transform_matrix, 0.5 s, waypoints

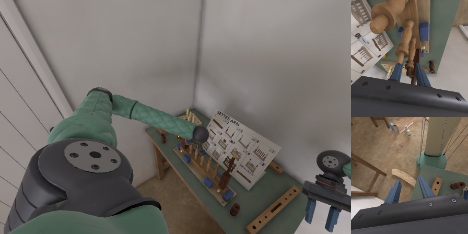R 590 -131 248, -62 -26 -74, -39 92 0, 46. L 602 456 158, 29 45 -85, -85 53 0, 32. Base. Camera 121 68 834, 53 59 -62, 74 -67 0
right matrix: -0.683 -0.391 -0.617 0.590 -0.290 0.920 -0.262 -0.131 0.671 0.000 -0.742 0.248; gripper: 0.046
left matrix: -0.446 -0.848 0.286 0.602 -0.718 0.530 0.451 0.456 -0.534 -0.004 -0.845 0.158; gripper: 0.032
base: 0.000 0.000 0.000

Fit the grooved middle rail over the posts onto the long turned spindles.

right matrix: -0.757 -0.336 -0.561 0.603 -0.243 0.941 -0.236 -0.116 0.607 -0.042 -0.794 0.223; gripper: 0.056
left matrix: -0.449 -0.848 0.283 0.596 -0.719 0.531 0.448 0.447 -0.530 -0.002 -0.848 0.174
